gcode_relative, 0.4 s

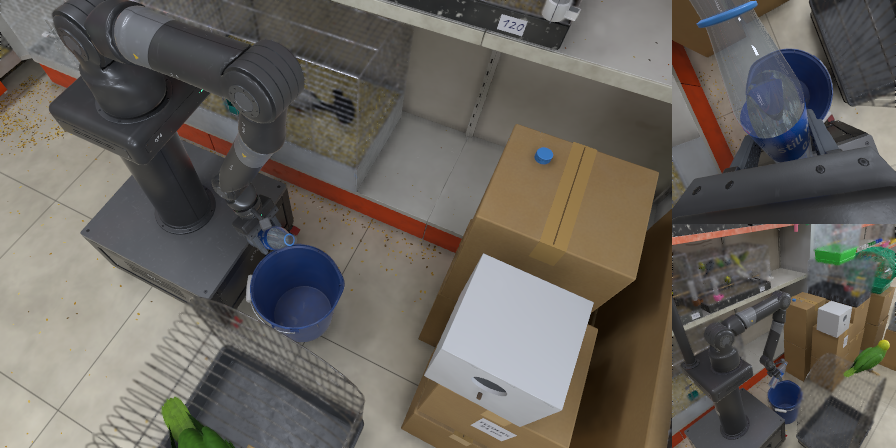R 389 -47 483, 37 -5 -93, -15 -99 -1, 57. Camera 837 -477 1579, -25 44 -86, 89 46 -2

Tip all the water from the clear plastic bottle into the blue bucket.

G91 G1 X-41.7 Y3.2 Z-63.8 A0.9 B6.6 C-0.3 S51.3
